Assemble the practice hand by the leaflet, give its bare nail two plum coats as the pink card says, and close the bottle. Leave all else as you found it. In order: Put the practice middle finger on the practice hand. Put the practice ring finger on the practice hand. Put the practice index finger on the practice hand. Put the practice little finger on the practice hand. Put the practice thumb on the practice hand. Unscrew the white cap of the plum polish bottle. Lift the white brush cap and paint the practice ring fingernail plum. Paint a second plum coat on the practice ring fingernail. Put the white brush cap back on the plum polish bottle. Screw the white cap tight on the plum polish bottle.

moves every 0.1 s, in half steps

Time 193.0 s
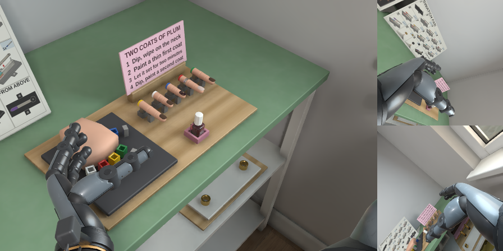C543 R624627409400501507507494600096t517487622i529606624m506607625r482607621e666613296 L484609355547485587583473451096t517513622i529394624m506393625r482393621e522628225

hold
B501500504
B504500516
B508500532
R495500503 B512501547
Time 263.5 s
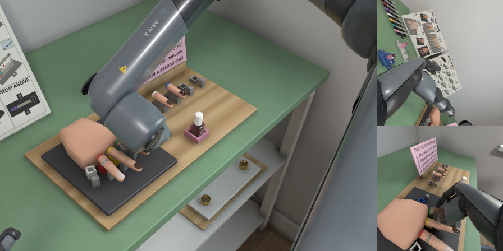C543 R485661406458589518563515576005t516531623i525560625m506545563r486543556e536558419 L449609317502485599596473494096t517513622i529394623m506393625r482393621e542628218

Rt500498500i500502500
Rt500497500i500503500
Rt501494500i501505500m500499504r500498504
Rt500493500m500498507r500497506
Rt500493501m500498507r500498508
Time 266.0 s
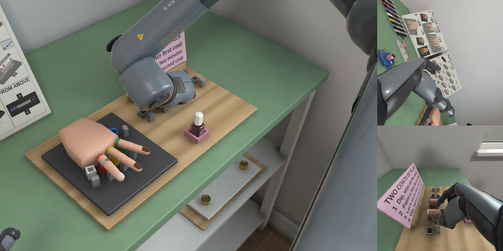C543 R500657442469581550587503550012t517526623i525566625m506544575r487540567e547556424 L449609317502485599596473494096t517513622i529394623m506393625r482393621e542628218

hold
hold
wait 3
R502506512
R504514523
R503522521
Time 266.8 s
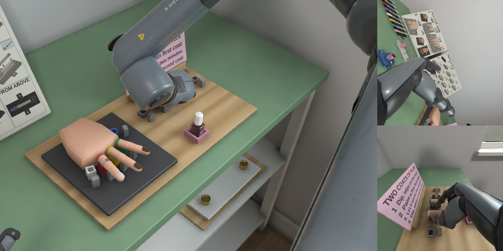C543 R500659444469581550587503550012t517526623i525566625m506544575r487540567e547557424 L449609317502485599596473494096t517513622i529394623m506393625r482393621e542628218

R502526514
R501526506
R500522500
R500514498
hold
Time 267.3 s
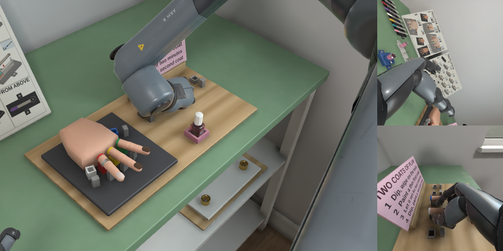C543 R500665446469581550586503550012t517526623i525566625m506544575r487540567e546561424 L449609317502485599596473494096t517513622i529394623m506393625r482393621e542628218

hold
hold
Rt500504500i499495500
hold
Ri499495500
Rt500503500i499494500
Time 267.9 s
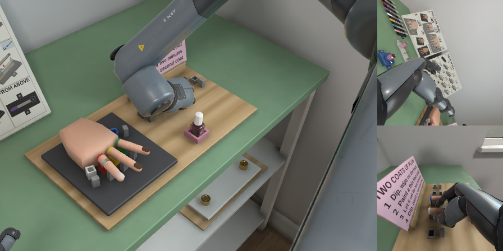C543 R500665446469581550587503550007t517529623i525562625m506544575r487540567e546561424 L449609317502485599596473494096t517513622i529394623m506393625r482393621e542628218

Rt500503500i500494500
Rt500501500i500499499
R498500500t501505499i500494498m500500499r500500499
Rt501511497i499489496m500500497r500500497
Rt502515495i499485494
